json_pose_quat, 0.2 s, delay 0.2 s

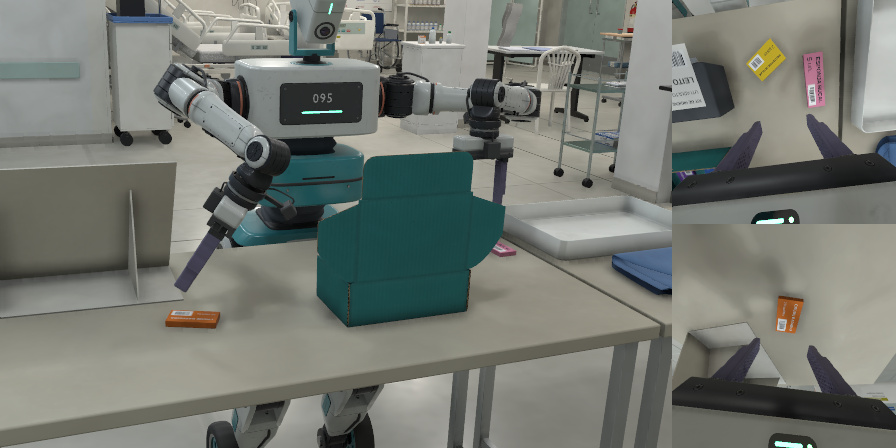R 550 -397 95, -22 -49 -85, 91 -40 0, 88. L 401 285 118, 3 0 -100, -2 100 -1, 83. Base. Camera 1892 -666 607, -89 36 -29, 37 93 3
{"right": {"position": [0.550, -0.397, 0.095], "rotation": [0.151, 0.805, 0.525, -0.233], "gripper": 0.088}, "left": {"position": [0.401, 0.285, 0.118], "rotation": [0.017, -0.009, 1.000, -0.002], "gripper": 0.083}, "base": [0.000, 0.000, 0.000]}

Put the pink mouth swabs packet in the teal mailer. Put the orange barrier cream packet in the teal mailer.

{"left": {"position": [0.346, 0.367, 0.105], "rotation": [0.014, -0.012, 1.000, 0.001]}}
